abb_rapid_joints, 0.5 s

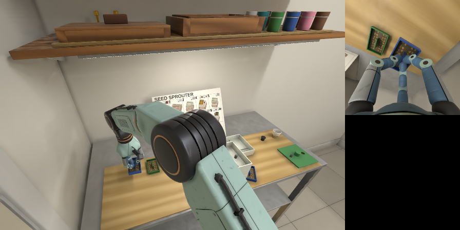R joints -24 38 69 -8 65 -61, 546 226 97, 1 -6 -100, 3 100 -6, 2, tips 0 -10 146, 6 5 145, -6 5 144. Torso joints 235. Base. Head -16 34. Camera 60 186 662, 80 -23 -56, -28 -96 0
MoveAbsJ [-23.6,38.2,69.2,-8.0,65.2,-61.5], vmax, fine, tool0;
g_MoveTo 1.6;
Set_thumb [0.0,-10.2,145.8];
Set_index [6.3,5.0,144.8];
Set_middle [-6.5,5.1,144.4];
Set_torso [235.4];
Set_base [0.0,0.0,0.0];
Set_head [-16.0,34.1];

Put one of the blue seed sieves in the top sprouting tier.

MoveAbsJ [-23.0,36.6,71.0,-7.8,65.0,-59.9], vmax, fine, tool0;
g_MoveTo 0.0;
Set_thumb [0.0,0.3,140.2];
Set_index [0.4,-3.3,139.8];
Set_middle [-0.4,-3.1,140.4];
Set_base [0.1,-0.2,0.0];
